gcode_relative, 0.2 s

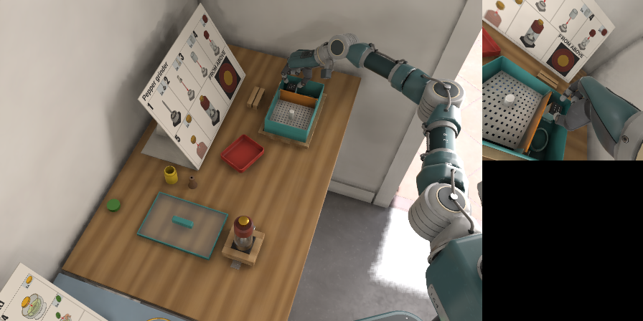R 157 -811 83, 10 -8 -99, 82 -55 13, 17, tips 15 25 124, 16 70 125, 6 45 63, -10 42 56, -22 42 51. Base. Camera 570 196 1205, -13 -55 -82, -97 23 0

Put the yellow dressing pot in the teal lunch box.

G91 G1 X10.5 Y13.0 Z26.7 A0.5 B0.0 C-2.0 S23.6
M100 (thumb) 0.0 -6.8 0.0
M100 (index) -0.6 4.9 0.1
M100 (middle) 0.0 -1.5 6.1
M100 (ring) 0.2 -0.7 3.8
M100 (little) -0.4 -1.0 3.5
